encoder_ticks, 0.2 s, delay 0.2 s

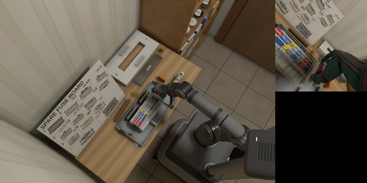R joints 30 -28 26 124 20 45 -13, 401 35 111, 1 0 -100, 100 1 1, 26, tips 13 12 104, 13 64 105, 6 37 53. Torso joints 365. Base. Camera 249 482 1290, 19 -31 -93, -81 -58 3
2390,1730,2344,3463,2276,2556,1899,26,13,12,104,13,64,105,6,37,53,365,0,0,2048

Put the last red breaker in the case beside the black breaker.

2391,1734,2346,3467,2274,2552,1899,10,14,30,102,15,46,102,6,37,53,365,0,0,2048
